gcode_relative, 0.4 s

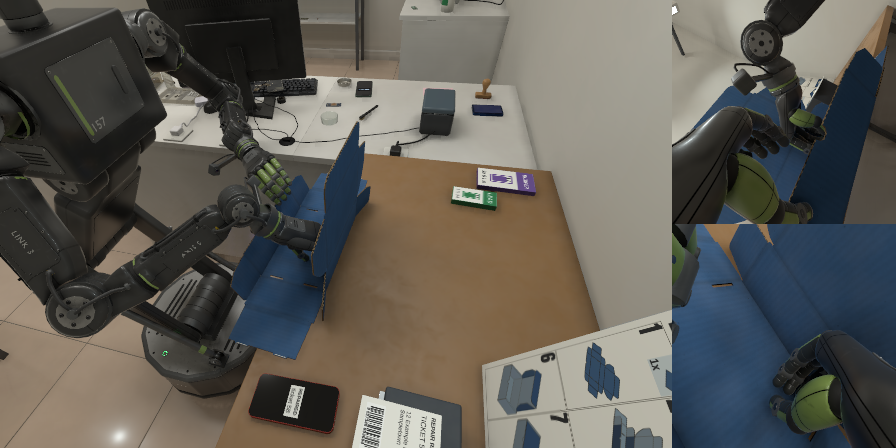R 507 -71 17, 4 0 -100, 91 40 4, 8, tips 15 37 123, 21 60 125, 4 59 125, -12 60 122, -28 62 109. L 405 37 84, 71 -28 -65, -30 72 -63, 64, tips 16 -4 124, 21 -83 126, 4 -83 125, -12 -84 121, -27 -85 109. Base. Camera 708 -509 609, -20 67 -72, 97 24 -6

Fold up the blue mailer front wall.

T1 G91 G1 X0.0 Y0.0 Z0.0 A0.0 B0.0 C0.0 S0.6
T1 M100 (thumb) -2.2 5.5 -2.0
T1 M100 (index) 0.0 -4.1 -0.8
T1 M100 (middle) 0.0 -1.9 -1.0
T2 G91 G1 X37.8 Y-1.5 Z-2.6 A0.0 B0.0 C0.0 S49.1
T2 M100 (thumb) -0.6 -4.2 -0.1
